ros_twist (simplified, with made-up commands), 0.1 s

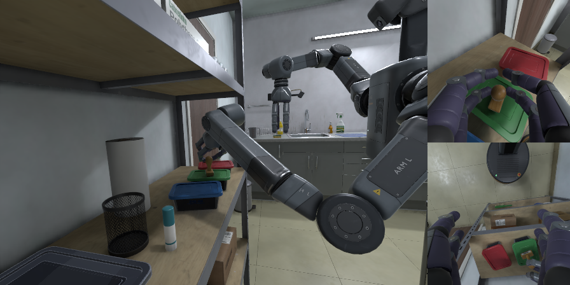R 431 -139 252, 0 0 -100, 0 100 0, 151, tips 22 -87 176, 22 87 176, -22 87 176, -22 -87 176. L 736 11 153, 59 -53 -61, -67 -74 0, 7, tips 22 16 172, 22 -11 171, -22 -23 175, -22 23 175. Camera 384 799 321, 37 -92 -13, -93 -37 -5

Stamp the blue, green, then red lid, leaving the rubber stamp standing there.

right_twist: {linear: {x: 0.000, y: 0.000, z: 0.000}, angular: {x: 0.00, y: 0.00, z: 0.00}}
right_gripper: {position: 0.151}
right_thumb: {thumb_x: 0.000, thumb_y: 0.000, thumb_z: 0.000}
right_index: {index_x: 0.000, index_y: 0.000, index_z: 0.000}
right_middle: {middle_x: 0.000, middle_y: 0.000, middle_z: 0.000}
right_ring: {ring_x: 0.000, ring_y: 0.000, ring_z: 0.000}
left_twist: {linear: {x: 0.006, y: -0.028, z: 0.060}, angular: {x: 0.00, y: 0.00, z: 0.00}}
left_gripper: {position: 0.007}
left_thumb: {thumb_x: 0.000, thumb_y: 0.000, thumb_z: 0.000}
left_index: {index_x: 0.000, index_y: 0.000, index_z: 0.000}
left_middle: {middle_x: 0.000, middle_y: 0.000, middle_z: 0.000}
left_ring: {ring_x: 0.000, ring_y: 0.000, ring_z: 0.000}
